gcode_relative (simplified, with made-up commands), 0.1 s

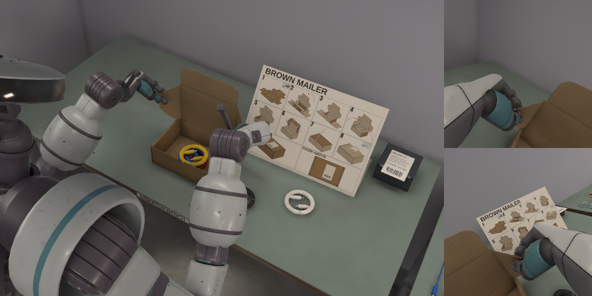R 746 -132 985, 46 57 -68, 73 -68 -7, 0, tips 21 48 152, 30 64 153, 5 66 153. L 733 169 985, 48 -54 -69, -69 -72 8, 0, tips 22 -48 153, 31 -65 153, 5 -66 154. Base. Camera -244 -621 2053, 60 34 -72, 53 -85 3

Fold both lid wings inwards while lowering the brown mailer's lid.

T1 G91 G1 X-4.1 Y4.4 Z-1.2 A2.1 B0.5 C-3.5 S0.0
T2 G91 G1 X-4.2 Y-4.7 Z-0.7 A-2.2 B0.5 C3.3 S0.0
